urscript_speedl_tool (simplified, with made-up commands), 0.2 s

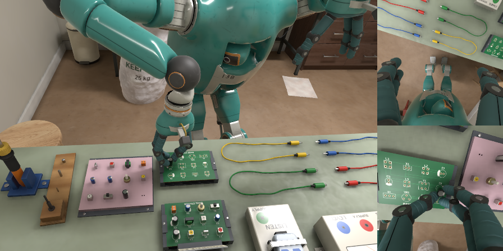R -14 499 421, -8 99 -9, -93 -11 -34, 2, tips 0 -11 145, 12 12 147, -12 5 145. L 327 250 536, 0 100 0, -93 0 -37, 126, tips 0 75 145, 12 -74 147, -12 -74 147. Camera 547, 4 68 74, 100 -7 0

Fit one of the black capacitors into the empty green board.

right: speedl(in_tool([0.000, 0.000, 0.007, 0.00, 0.00, 0.00]), a=5)
right: rq_move(255)
right: set_thumb([0.000, 0.000, 0.000])
right: set_index([0.000, 0.000, 0.000])
right: set_middle([0.000, 0.000, 0.000])
left: speedl(in_tool([0.000, 0.000, 0.000, 0.00, 0.00, 0.00]), a=5)
left: rq_move(0)
left: set_thumb([0.000, 0.000, 0.000])
left: set_index([0.000, 0.000, 0.000])
left: set_middle([0.000, 0.000, 0.000])
